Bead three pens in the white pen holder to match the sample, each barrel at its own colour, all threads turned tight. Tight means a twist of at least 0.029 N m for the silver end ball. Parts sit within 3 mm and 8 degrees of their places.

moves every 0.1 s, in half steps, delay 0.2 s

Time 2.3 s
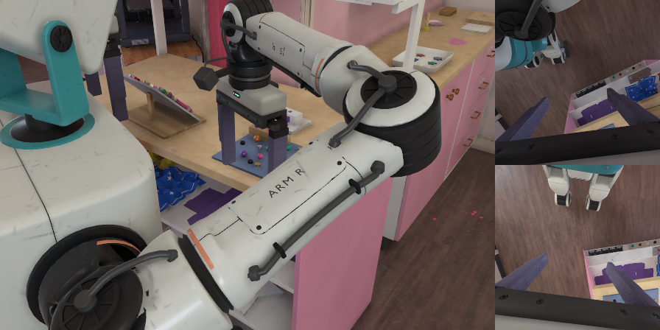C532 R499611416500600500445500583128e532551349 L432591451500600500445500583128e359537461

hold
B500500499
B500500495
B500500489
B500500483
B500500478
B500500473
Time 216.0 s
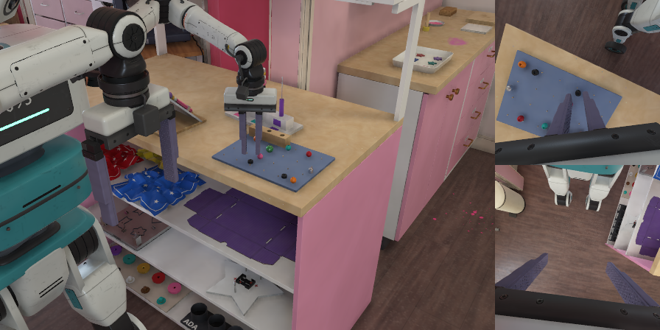C532 R455611403500600500556500583128e406551346 L500657518500600500401500510024e443569562

L500530500e504510501
L500518500
hold
hold
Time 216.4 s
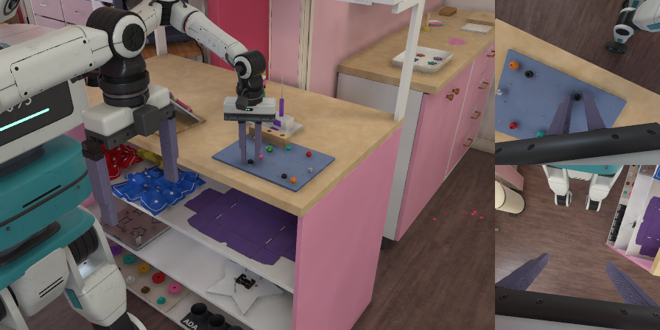C532 R455611403500600500556500583128e406551346 L500663518500600500401500510024e444570562

hold
L500500500500500500486
hold
hold
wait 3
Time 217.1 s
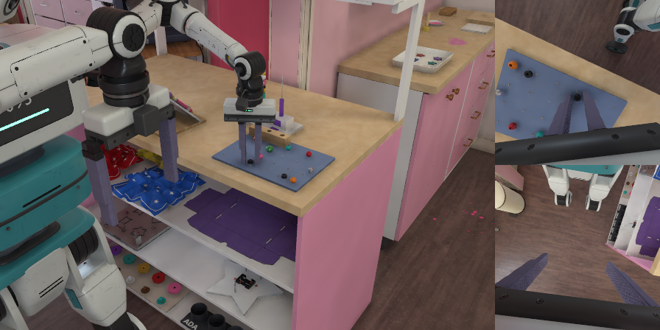C532 R455611403500600500556500583128e406551346 L500664518500600500401500510021e445570562

L500490500
L500474500
L506456512
L515440532
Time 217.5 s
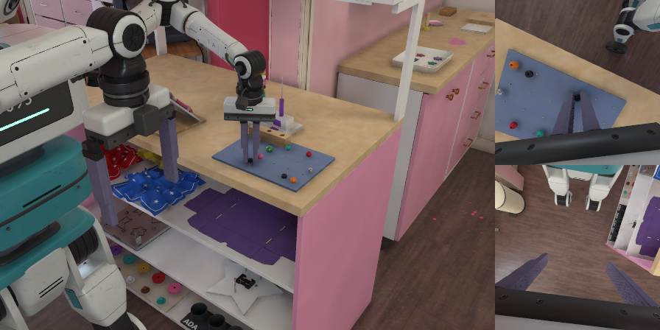C532 R455611403500600500556500583128e406551346 L500662518500600500401500510014e444570562

L524434554
L532434570
L537436579
L537438582
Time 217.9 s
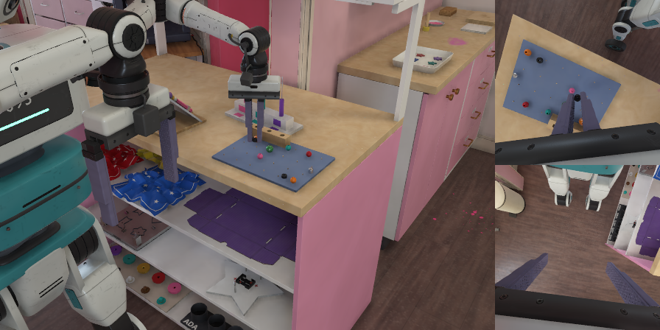C532 R455611403500600500556500583128e406551346 L504649527500600500401500510014e440568563

L537438582e506506499
L537438582e515508497
L539438581e522510494
L539438583
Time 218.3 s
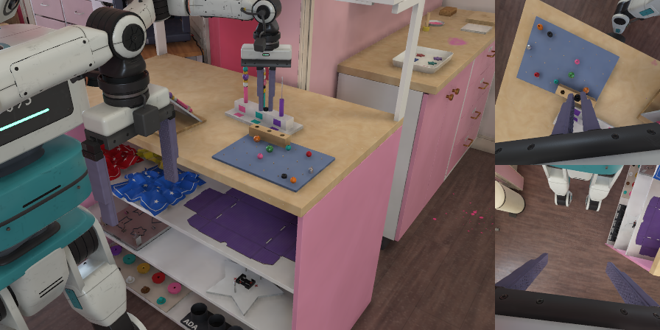C532 R455611403500600500556500583128e406551346 L512635545500600499401500510014e439568563

L539438581
L537440579
L531450567
L522466547
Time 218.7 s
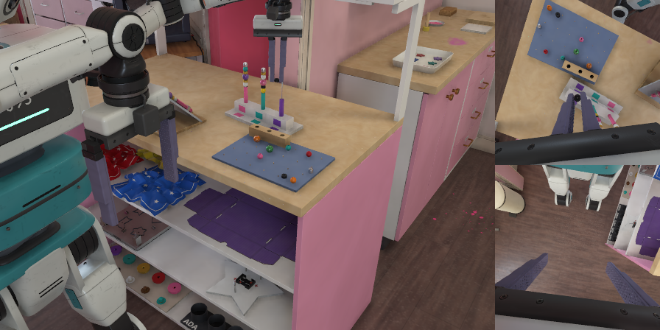C532 R455611403500600500556500583128e406551346 L521621563500600499401500511014e446570561

L514482528e524504486
hold
L503498502
hold
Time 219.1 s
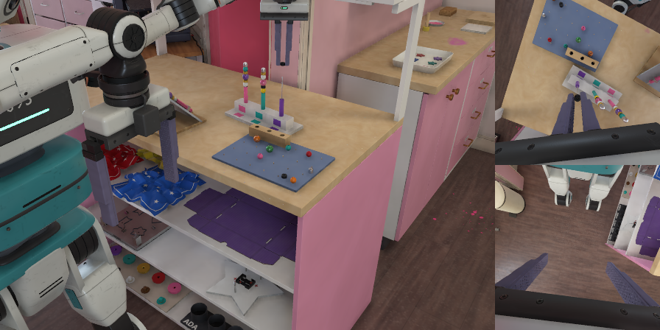C532 R455611403500600500556500583128e406551346 L525614572499600499401499510014e456573557

hold
L500516500
L500532500
L498538499
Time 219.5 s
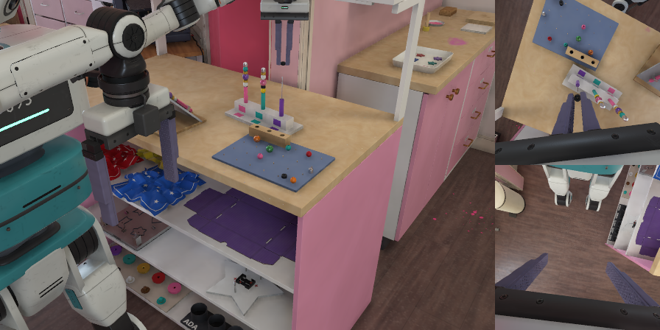C532 R455611403500600500556500583128e406551346 L525615572500600500401500510014e456573556

L498540499
L500540500
L500544500
L500560500
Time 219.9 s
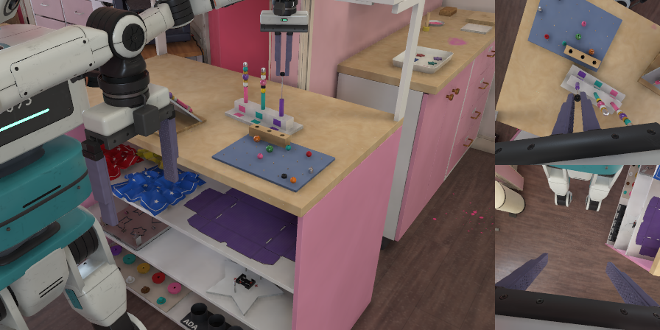C532 R455611403500600500556500583128e406551346 L525623572500600500401499510014e453571558

L500572500
L500564500
L500544500
L500520500
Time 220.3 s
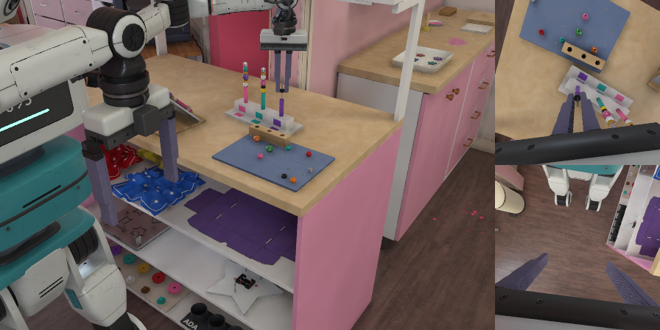C532 R455611403500600500556500583128e406551346 L525637572499600500401499510014e451571559

L500506500
hold
hold
L500500500500500500511
hold
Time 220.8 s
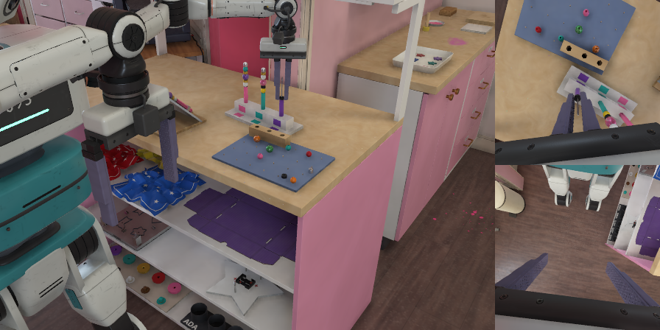C532 R455611403500600500556500583128e406551346 L525641571500600500401500510014e451571559

hold
hold
L500500497
L499498482
L498498463
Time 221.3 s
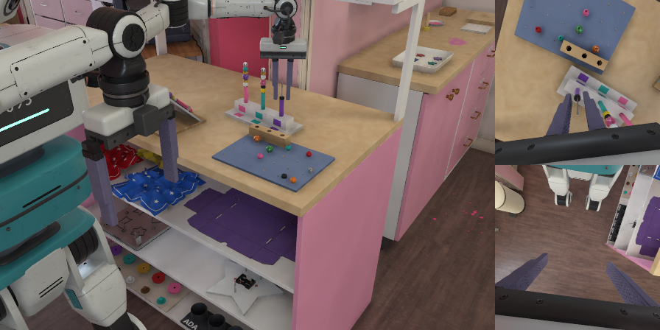C532 R455611403500600500556500583128e406551346 L525641572500600500401500510025e451571559

L497504442500490500500
L498512428500480500500
L502520428500470500500
L508528435498464499500
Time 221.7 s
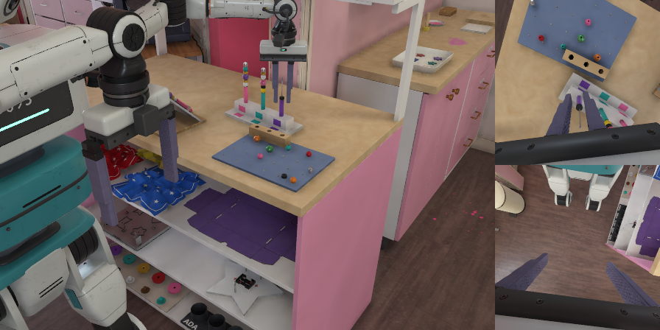C532 R455611403500600500556500583128e406551346 L524641564500600500400500507025e449570560

L509530439497462500500
L508530441499462502500
L508530441500462500500
L506530444498464499500
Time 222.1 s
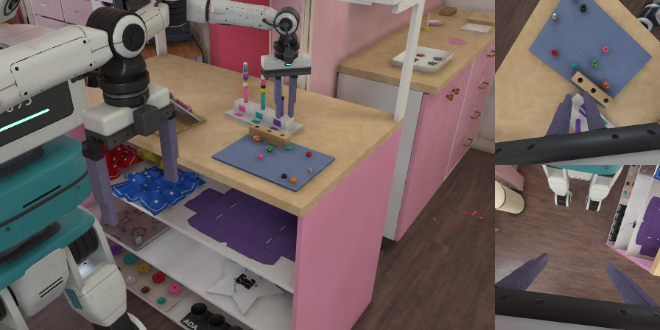C532 R455611403500600500556500583128e406551346 L525647549500600500402500482025e451571559

L506524454498470499500
L504518465500476500500
L503510480500486500500
hold
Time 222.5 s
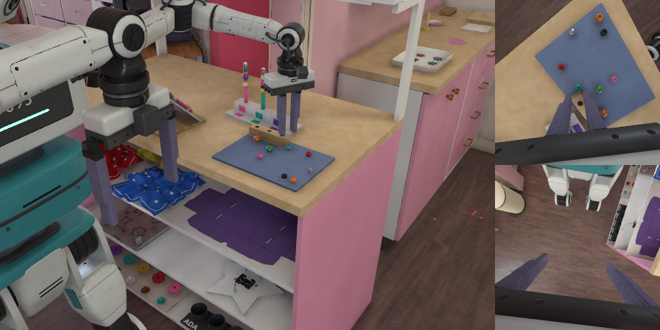C532 R455611403500600500556500583128e406551346 L527653537500600500410500457025e455573557

hold
hold
L502518501
L502536501
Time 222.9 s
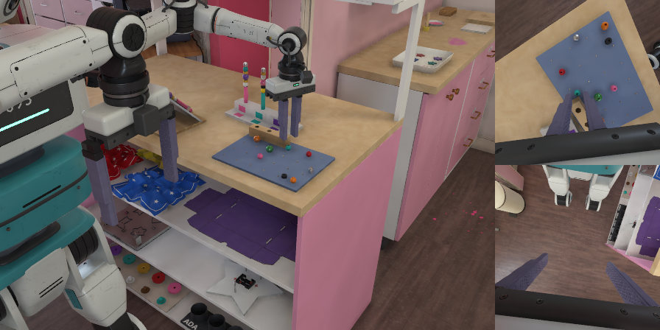C532 R455611403500600500556500583128e406551346 L527654535500600500413500451025e456574557

L500542500
L500538500
L500522500
hold
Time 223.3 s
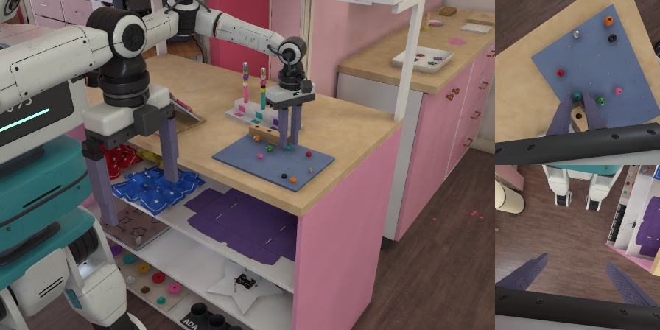C532 R455611403500600500556500583128e406551346 L527661535500600500413500452025e457575556

L500500500
hold
L500500500500500500486
hold
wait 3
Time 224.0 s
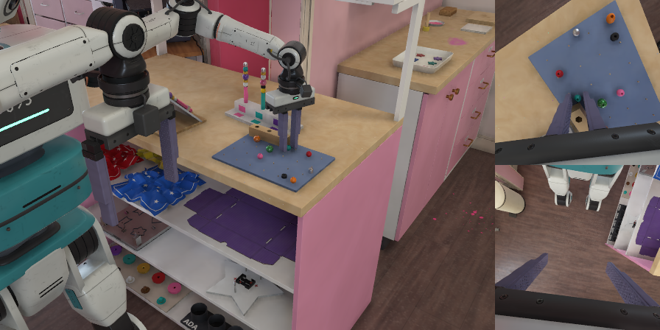C532 R455611403500600500556500583128e406551346 L527663535500600500413500452025e458576556

hold
L500498500
L500486500
L500468503
L497444513500506500500e485494509
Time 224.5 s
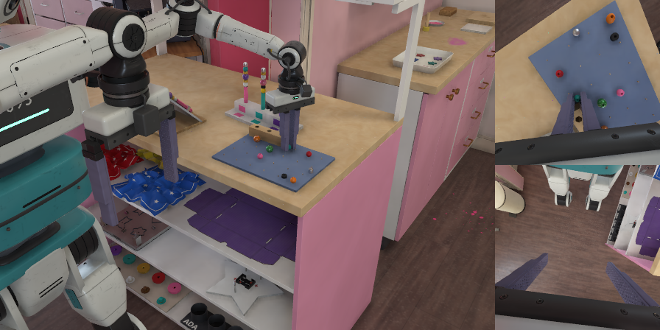C532 R455611403500600500556500583128e406551346 L527663535500600500413500452015e458576556

L498426526500514500500
L497422546500522500500
L494424564499530502500
L494426569499534502500
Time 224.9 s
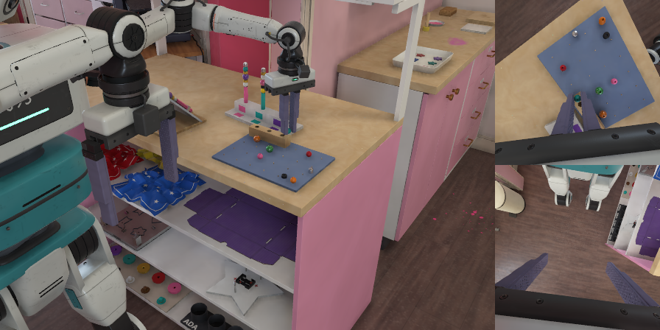C532 R455611403500600500556500583128e406551346 L527649539501600500409501458015e455574557

L496426570502534501500
L496428570503534500500
L495428572502534501500
L496428570502532501500
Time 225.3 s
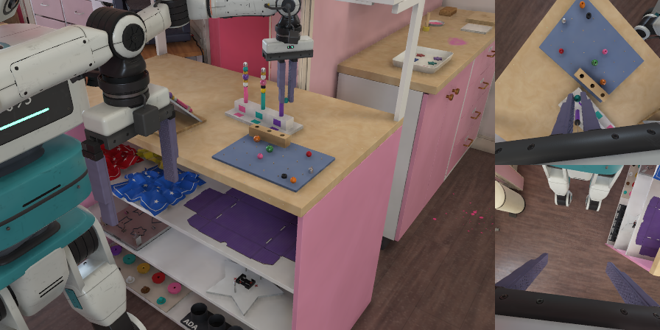C532 R455611403500600500556500583128e406551346 L526633554500600499402500482015e451571559

L495436565503530500500
L496454548503524500500
L497470530500516500500
L501486516
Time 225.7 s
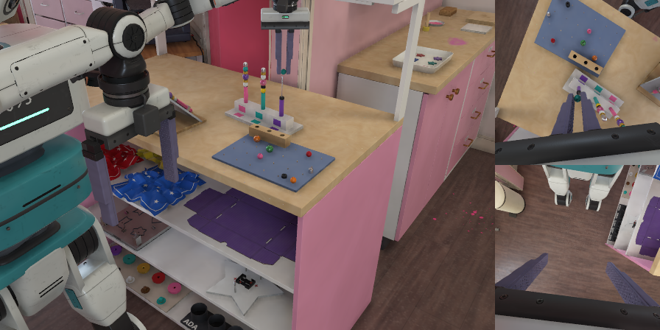C532 R455611403500600500556500583128e406551346 L525618569500600500400500505015e453571558

L501496506502502501500
hold
hold
L503512500501500493500
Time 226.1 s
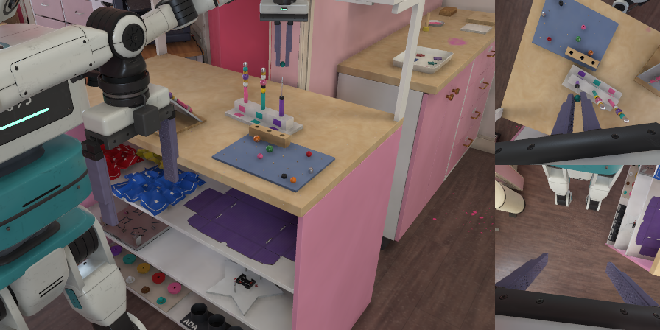C532 R455611403500600500556500583128e406551346 L525615572500600500401500511015e455572557

L503526500498500486500
L498532499497500488500
L498532499498500493500
L500534500
